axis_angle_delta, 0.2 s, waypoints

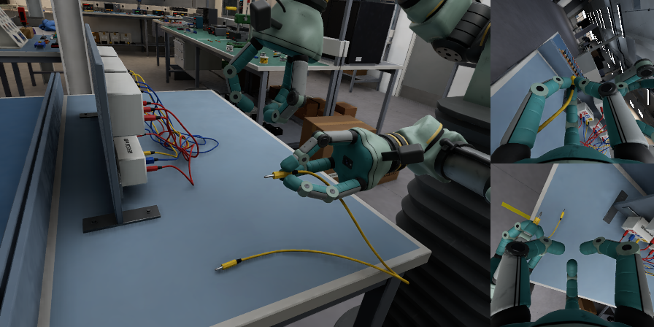R 587 -128 244, 28 -2 -96, 2 -100 2, 26, tips 0 -21 132, 18 11 133, -18 10 133. L 574 -54 188, 99 -7 -8, 8 0 100, 4, tips 0 11 147, 9 -5 147, -7 -5 146. Base. Camera 801 239 384, -42 -79 -46, -90 43 8

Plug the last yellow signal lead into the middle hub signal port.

right position: 0.0 -0.2 0.0; rotation: 0.99 0.08 -0.13 0.2; gripper: 2.7; thumb: 0.0 -0.1 0.0; index: 0.0 0.0 0.0; middle: -0.1 0.0 0.1
left position: 0.0 -0.2 0.0; rotation: 1.00 -0.03 0.02 0.2; gripper: 0.0; thumb: 0.1 -1.4 -0.7; index: -1.2 1.0 -0.8; middle: 0.9 0.9 -0.6
base: -0.2 -1.9 0.0
